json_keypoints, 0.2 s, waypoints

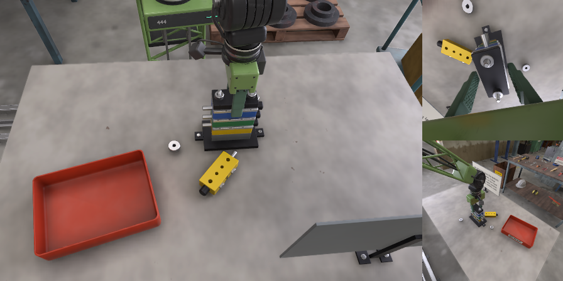R 811 42 136, 0 0 -100, -99 12 0, 60. Base. Camera 1205 -108 638, -52 13 -85, 21 98 3
{"arm": {"points": [811.6, 41.1, 256.3, 850.9, 36.7, 136.2, 771.8, 46.3, 136.4]}, "base": [0.0, 0.0, 0.000]}

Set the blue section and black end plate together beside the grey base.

{"arm": {"points": [810.3, 41.5, 222.7, 849.7, 37.2, 102.7, 770.5, 46.6, 102.8]}, "base": [0.0, -0.2, 0.000]}
